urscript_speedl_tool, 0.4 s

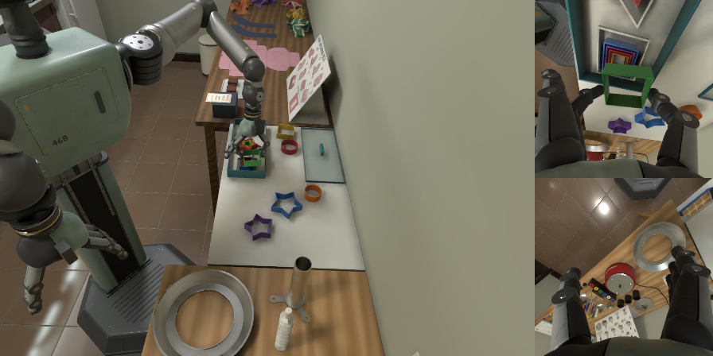R -310 540 288, 0 100 0, 62 0 79, 126, tips 0 -75 145, 23 74 147, 0 74 147, -23 74 147. L -23 801 935, -1 98 -21, 99 4 14, 62, tips 0 43 145, 23 -92 138, 0 -36 147, -23 -93 137. Base. Camera 896, 3 70 71, 100 -5 0

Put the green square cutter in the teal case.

speedl(in_tool([-0.001, 0.001, 0.000, 0.00, 0.00, 0.00]), a=5) # right
rq_move(0) # right
set_thumb([0.000, 0.000, 0.000]) # right
set_index([0.000, 0.000, 0.000]) # right
set_middle([0.000, 0.000, 0.000]) # right
set_ring([0.000, 0.000, 0.000]) # right
speedl(in_tool([0.050, -0.030, 0.020, 0.08, 0.01, 0.33]), a=5) # left
rq_move(161) # left
set_thumb([0.000, 0.000, 0.000]) # left
set_index([0.000, 0.000, 0.000]) # left
set_middle([0.000, 0.000, 0.000]) # left
set_ring([0.000, 0.000, 0.000]) # left
set_base([0.000, 0.000, 0.000])
